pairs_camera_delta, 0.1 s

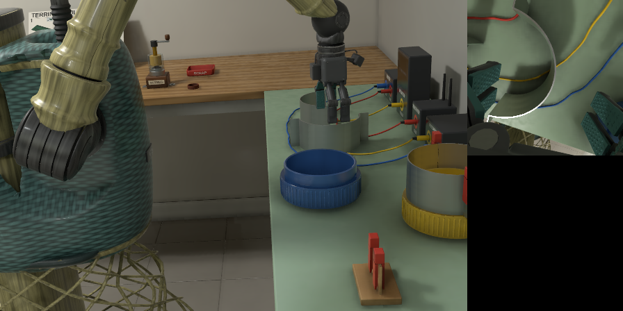R 240 -99 1424, 8 93 36, 9 35 -93, 112. Camera 537, -8 -93 -36

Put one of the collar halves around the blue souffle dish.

position x=+2 y=+7 z=+2 rotation rx=+0.0 ry=+0.5 rz=+0.2 grip=-40
